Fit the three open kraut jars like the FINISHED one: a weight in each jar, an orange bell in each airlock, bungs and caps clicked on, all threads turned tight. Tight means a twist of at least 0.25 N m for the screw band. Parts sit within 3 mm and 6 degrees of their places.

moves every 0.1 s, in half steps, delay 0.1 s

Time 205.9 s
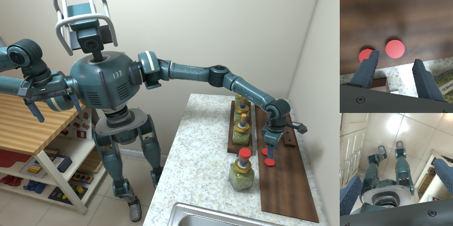C538 R397594380501600499404500471110e323555390 L586674388507600494437500422052e542612455

L502508499
L500500500500500500500
hold
L501504502500500500496
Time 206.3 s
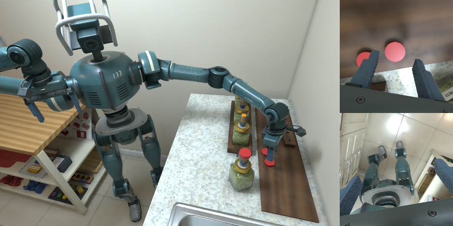C538 R397594380501600500404500471110e323555390 L586676388508599494437500422052e542614454

L501520502
L500538500
L500548500
L502550499
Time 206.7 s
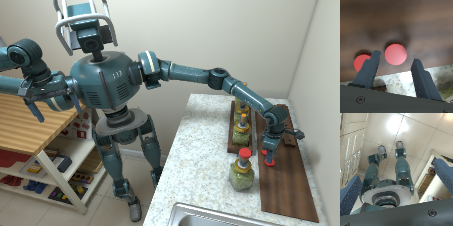C538 R397594380501600500404500471110e323555390 L586680388508599494437500422048e541615454

L499542498
L500532500
L500516500
L500506500
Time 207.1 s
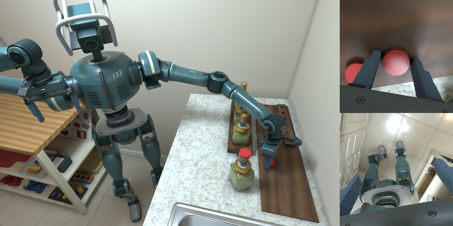C538 R397594380501600500404500471110e323555390 L586689388508599494437500422048e540619452

hold
L500500500500500500480
hold
hold
hold
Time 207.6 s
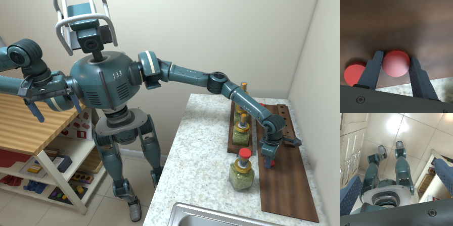C538 R397594380501600500404500471110e323555390 L586690388508599493437500422039e540619452

hold
hold
L500472500
L498440501
L496416505
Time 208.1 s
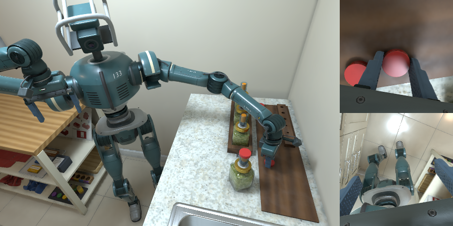C538 R397594380501600500404500471110e323555390 L586688388508599494437500422039e540618452

L494406512499504498500
L487402519498506497500
L481406528498508497500
L472412537495512496500
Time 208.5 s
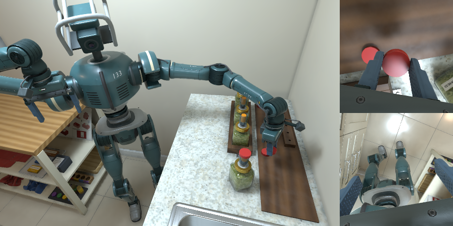C538 R397594380501600500404500471110e323555390 L585668390509599492435500424039e543611460

L468418545495514496500
L463424552494516495500
L459430556493518493500
L455432558491520494500
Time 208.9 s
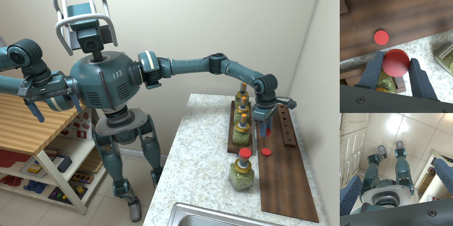C538 R397594380501600500404500471110e323555390 L578650399513598487428500431039e544606476

L454434559492520496500
L457442557492518496500
L461454549492516496500
L467478540495514496500
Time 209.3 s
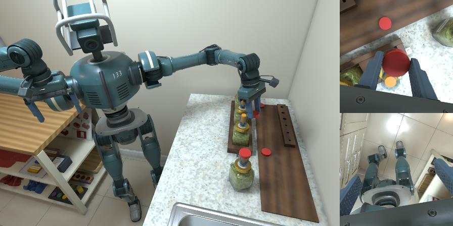C538 R397594380501600500404500471110e323555390 L570638410515597480420500440039e541602494

L476504532496512498500
L487528519
L493538507498502501500e492502523
L497526502e496508512
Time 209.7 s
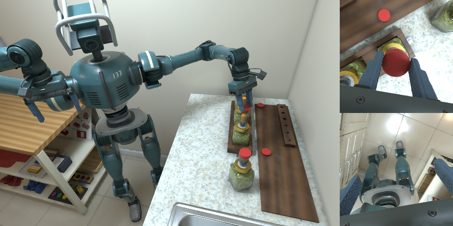C538 R397594381501600500404500471110e323555390 L563636419515595474415500448039e538601504

Le498504504
hold
hold
L500508503
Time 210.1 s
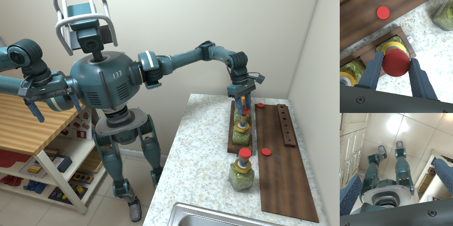C538 R397594380501600500404500471110e323555390 L563639419515595474415499448039e537602505

L498516504
L498516504
L498510501
L500506497499502498500
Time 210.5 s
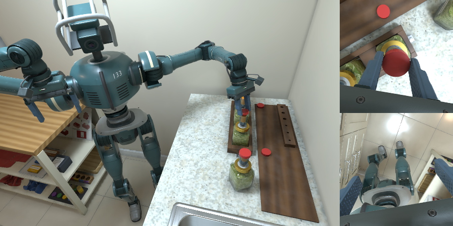C538 R397594380501600500404500471110e323555390 L563642420515595474415499448039e537601506

L504502495
L504500495500500500500
L504500495503500500500
L502502496511500505500
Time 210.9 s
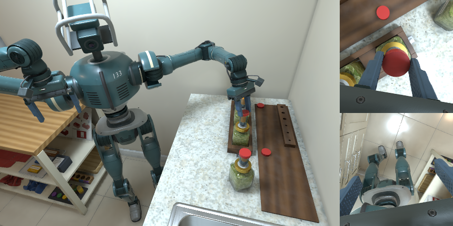C538 R397594380501600500404500471110e323555390 L563642419515595473414499448039e537601506

L500504497518500512500
L500506497523500516500
L500506500524500513500
L500504503515500507500
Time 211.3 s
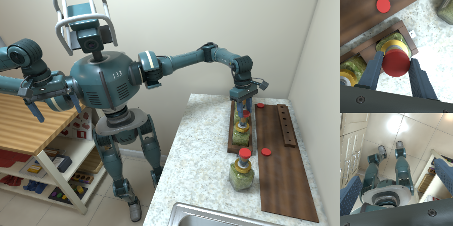C538 R397594380501600499404500471110e323555390 L563643418508598485414499449039e540602498

L498502504
hold
hold
hold
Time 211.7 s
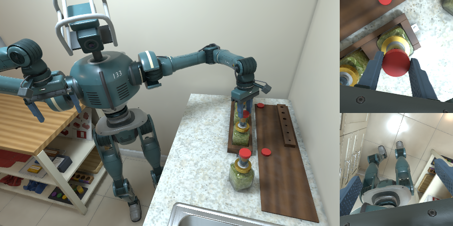C538 R397594381501600499404500471110e323555390 L563643419505599491414500449039e541602495

L500508500
L500514500
L500516500
L500518500501500502500
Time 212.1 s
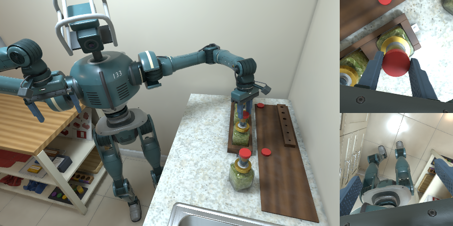C538 R397594380501600500404500471110e323555390 L563645419505599491414500449039e541602495

L500524500
L500528500
hold
hold
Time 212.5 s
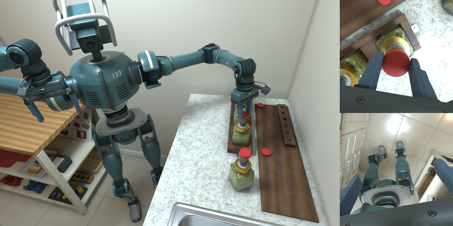C538 R396594381501600499404501471110e323555390 L563645419506599490414500448039e541602496

L501514502
L501504502
L500502500
L500502500
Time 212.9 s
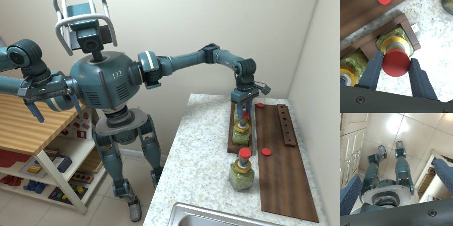C538 R396594380501600500404500471110e323555390 L563645419505599491414499449039e541602495

hold
hold
L500502500500500500510
hold
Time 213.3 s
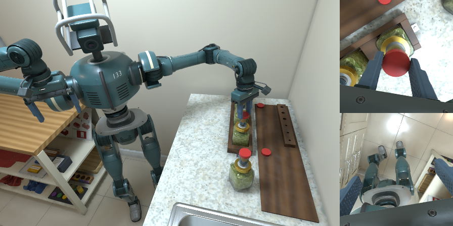C538 R397594380501600500404500471110e323555390 L563645419505599491414499449039e541602495

hold
hold
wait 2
L502472499
L503444498500498500503
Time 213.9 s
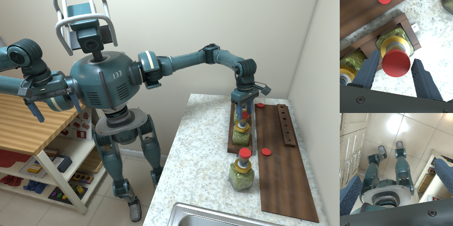C538 R397594380501600500404500471110e323555390 L563645419505599491414499449049e541602495

L513438491500496500500
L526450482500494500500
L547476470500490500500
L562504459500486500500
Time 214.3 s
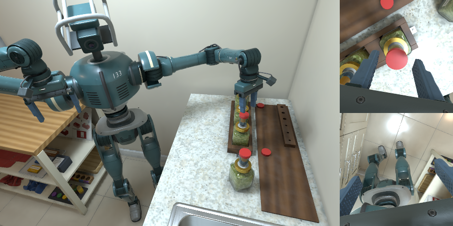C538 R396594381501600499404500471110e323555390 L566634417505599491416499447052e542602490

L568534455502482499500
L568554455502482499500
L560572460500484500500
L550584467499488498500
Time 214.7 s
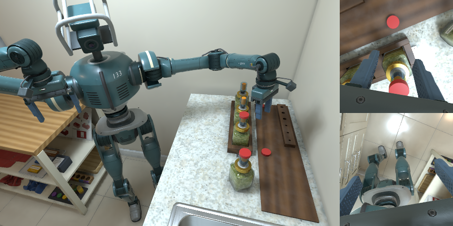C538 R397594380501600499404500471110e323555390 L580639408505600492422499437052e544604477

L536596478500492497500e500514476
L522600487499494498500
L513600494
L504596499
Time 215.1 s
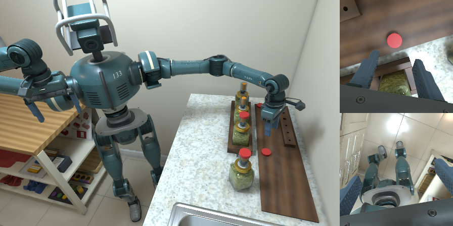C538 R397594380501600500404500471110e323555390 L588658402506600493427499431052e544607470

L500576500
L500554500
L500528500
hold
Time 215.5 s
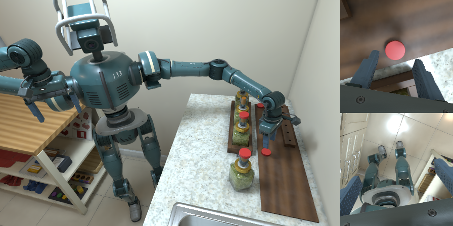C538 R397594380501600500404500471110e323555390 L588675402506600492428499431052e544612469

hold
hold
L500520500502500499496
L500540500
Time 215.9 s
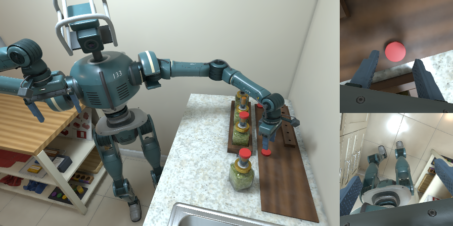C538 R397594380501600500404500471110e323555390 L588676402507599492428499431051e544612469

L500550500
L500550500
L500542500
L500530500
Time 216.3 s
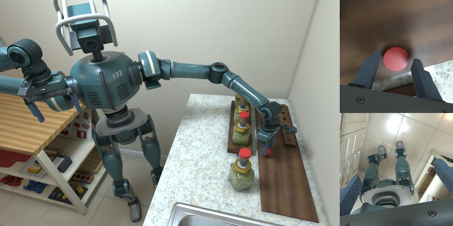C538 R397594380501600500404500471110e323555390 L588687402507600493428500431048e543615467

L500516500
hold
hold
L500500500500500500480
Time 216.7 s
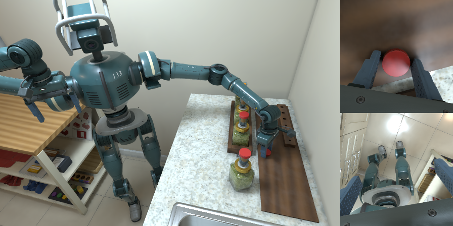C538 R397594380501600500404500471110e323555390 L588690402507600493428500431048e543616466

hold
hold
hold
hold
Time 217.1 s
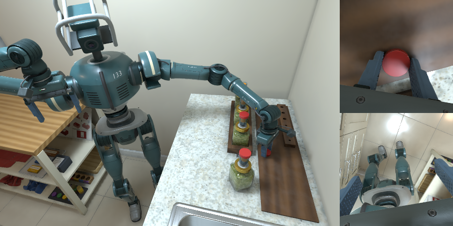C538 R397594380501600500404500471110e323555390 L588690402507600493428500431039e543616466

hold
L500470500
L500438500
L500412503
L497402507
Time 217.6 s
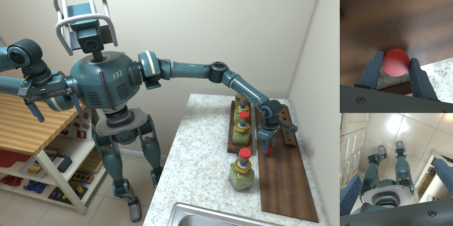C538 R397594380501600500404500471110e323555390 L588681402507599493428500431039e544614468

L496398515497496500500
L491400529496494498500
L486408546498490497500
L481420560497488495500
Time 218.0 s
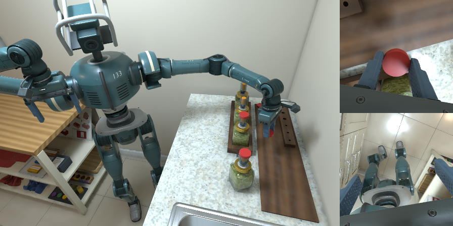C538 R397594380500600500404500471110e323555390 L587659407509599491430500429039e544608475

L477434572494486495500
L472446583494484495500
L471454588494482495500
L471460591494480492500e464484598
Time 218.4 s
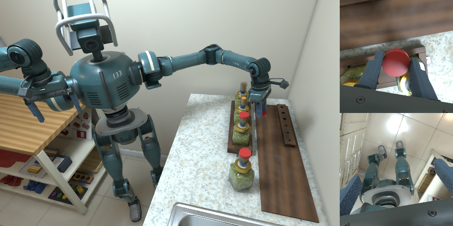C538 R397594380500600500404500471110e323555390 L581646423515598489438500421039e541603493

L469460592494480492500
L471462591494482492500
L474472584495484493500
L477486572497486495500
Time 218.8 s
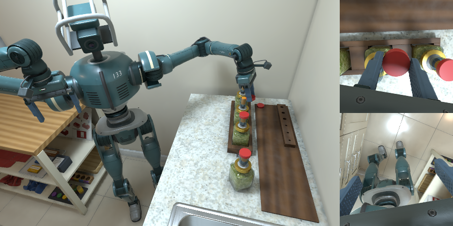C538 R397594380501600500404500471110e323555390 L575637442524596487450501414039e532599514

L484506548498490497500
L491522526499494498500
L498520511
hold
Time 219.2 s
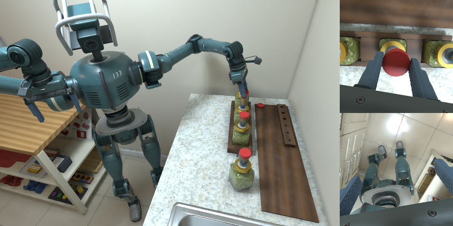C538 R397594381501600500404500471110e323555390 L572638451527595487455500410039e524598524

hold
hold
L498508501e498508504
L495516503
L497516502
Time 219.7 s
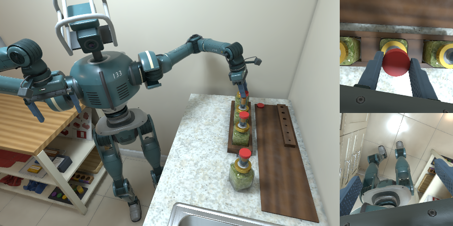C538 R397594380501600500404500471110e323555390 L572640452527596487456500410039e524598525

L500510500
L503504498
L505502497
L505500497
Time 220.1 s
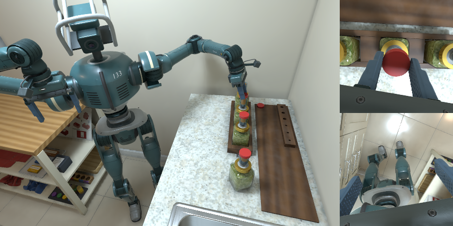C538 R397594380501600500404500471110e323555390 L572642452527595487456500410039e523599525

L505500497
L503502498504500509500
L502504499509500520500
L502506499513500525500
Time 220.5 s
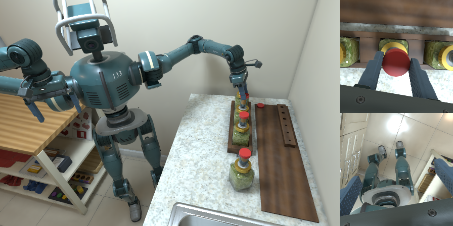C538 R397594381501600499404500471110e323555390 L573642451524596488456500410039e525598524

L500506500513500522500
L498504501508500514500
L497502502
L497502502
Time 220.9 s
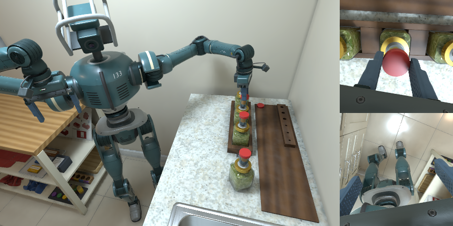C538 R397594380501600500404500471110e323555390 L573643451509600496455500410039e530598517

hold
hold
hold
L500506500
L500514500
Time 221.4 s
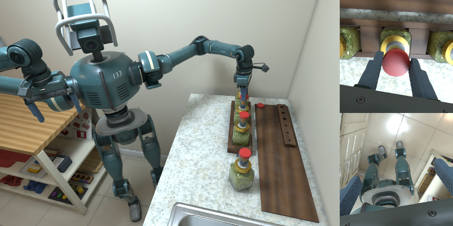C538 R397594380501600500404500471110e323555390 L573643451509600496455500410039e530598518

L500516500
L500520500
L500524500
L501528502
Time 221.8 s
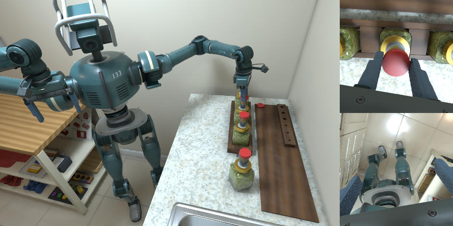C538 R396594381501600499404501471110e323555390 L572645451510599495456500410039e529598518

hold
hold
L501514502
L501502502
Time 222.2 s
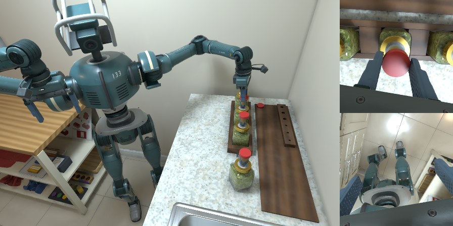C538 R396594380501600500404501471110e323555390 L572645451510599495456500410039e529598518

L501500502
L500500500
L500500500
hold
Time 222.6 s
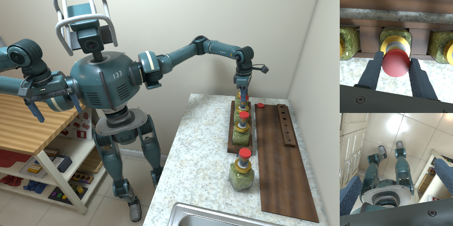C538 R397594380501600500404500471110e323555390 L572645451509600496455500410039e529598518

L500500500500500500510
L500500500500500500509
hold
hold
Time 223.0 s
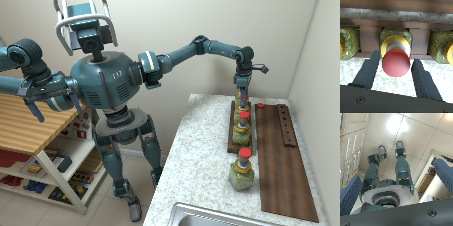C538 R397594380501600500404500471110e323555390 L572645451509600496456500410048e529598518

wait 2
L501470502
L504442502500498500504e505506494
L511440509500494500500e508504490
L524454520500490497500e504502495
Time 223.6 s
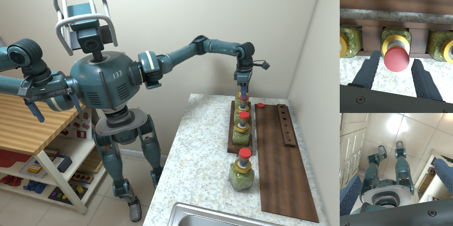C538 R397594380501600500404500471110e323555390 L573639452509600496456500410052e530598517

L540486540499484496500e496498505
L555514554499478496500e490502514
L565536562499476496500
L569546564498474494500
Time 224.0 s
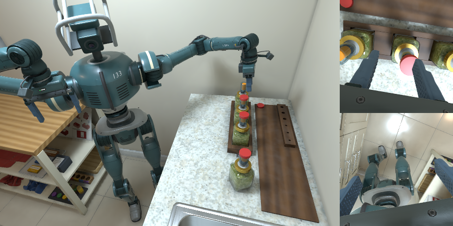C538 R396594380501600500404500471110e323555390 L581635459512599497466501406052e529598518

L570552566498472494500
L570550568498472494500
L570550568500472493500
L569552567500472493500
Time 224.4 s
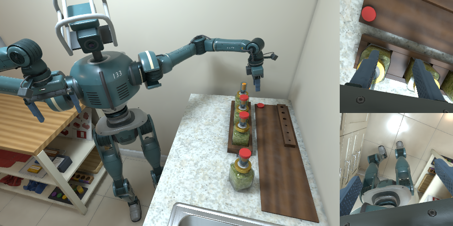C538 R397594380501600500404500471110e323555390 L594644471515599498483500401052e528598520

L564562560500474493500e512516486
L558572555500478493500
L545584540501484494500
L528588527502488496500
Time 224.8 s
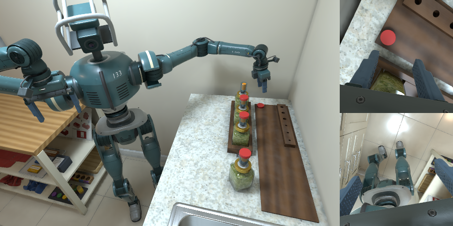C538 R397594380501600499404500471110e323555390 L609658486520598501505500400052e530601517

L515576511500494497500
L506556505
L501528502
L500508500
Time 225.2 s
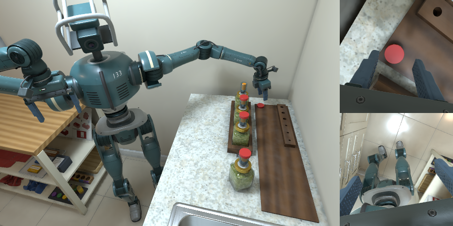C538 R397594380501600500404500471110e323555390 L614674490522598503511501401052e533602513

hold
hold
L499520498500500500496
L499542498
L500550500e508512490
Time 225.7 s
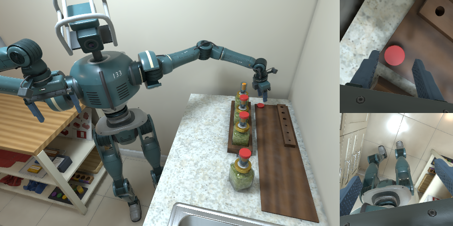C538 R397594380501600500404500471110e323555390 L614675490522598503511500401051e533603513

L500548500e510512486
Re500502500 L500542500e508510487
L500532500
L500516500
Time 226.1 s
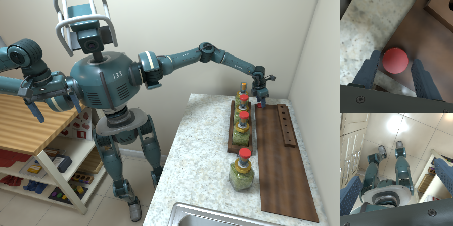C538 R397594380501600500404500471110e323555390 L613687490522598503511501401048e535605509

hold
L500500500
L500500500500500500480
L500500500
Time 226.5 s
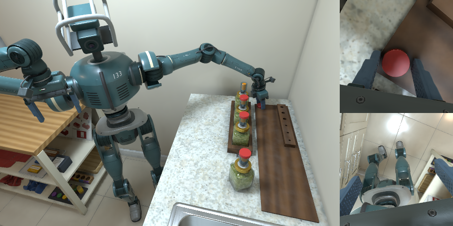C538 R397594380501600500404500471110e323555390 L613689490522598503511501401048e535605509

hold
hold
hold
hold
L500470500
